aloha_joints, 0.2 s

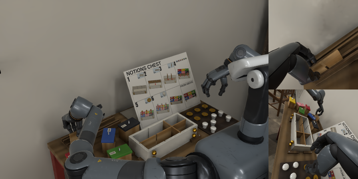R joints 12 82 9 110 112 -81 -35, 496 -351 209, 0 2 -100, 48 88 2, 43, tips 17 17 124, 26 77 125, 6 77 124, -13 40 67. L joints 60 52 -61 79 49 -61 54, 743 250 76, 0 0 -100, -99 -14 0, 26, tips 17 -26 123, 25 -68 124, 6 -68 125, -13 -40 66. Torso joints 585. Base. Camera -333 623 936, 73 -47 -50, -54 -84 0
[1.054, 0.912, -1.059, 1.385, 0.857, -1.058, 0.940, 0.27, 0.017, -0.026, 0.123, 0.025, -0.068, 0.124, 0.006, -0.068, 0.125, -0.013, -0.040, 0.066, 0.204, 1.430, 0.150, 1.923, 1.961, -1.406, -0.611, 0.45, 0.017, 0.017, 0.124, 0.026, 0.077, 0.125, 0.006, 0.077, 0.124, -0.013, 0.040, 0.067, 0.585, 0.000, 0.000, 0.000]

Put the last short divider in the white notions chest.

[1.044, 0.906, -1.062, 1.381, 0.849, -1.044, 0.937, 0.27, 0.017, -0.025, 0.123, 0.026, -0.068, 0.124, 0.006, -0.068, 0.125, -0.013, -0.041, 0.066, 0.203, 1.430, 0.151, 1.923, 1.961, -1.406, -0.612, 0.45, 0.017, 0.016, 0.123, 0.026, 0.077, 0.125, 0.006, 0.076, 0.125, -0.013, 0.040, 0.066, 0.585, 0.000, 0.000, 0.000]
